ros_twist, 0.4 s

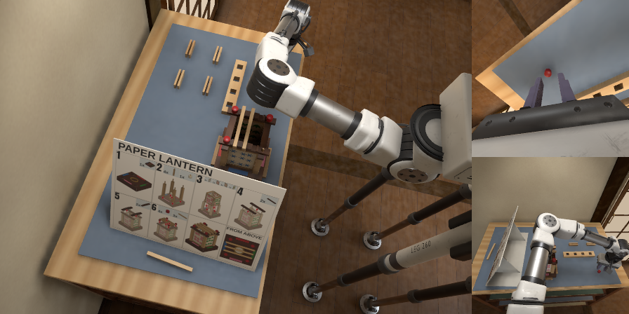R 560 -415 875, 1 0 -100, 34 94 0, 30. Base. Camera 622 453 1852, 1 -44 -90, -97 -21 10

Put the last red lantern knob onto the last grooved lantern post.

twist: {linear: {x: -0.002, y: -0.014, z: -0.046}, angular: {x: 0.02, y: 0.04, z: 0.14}}
gripper: {position: 0.030}
cmd_vel: {linear: {x: 0.000, y: 0.000}, angular: {z: 0.000}}
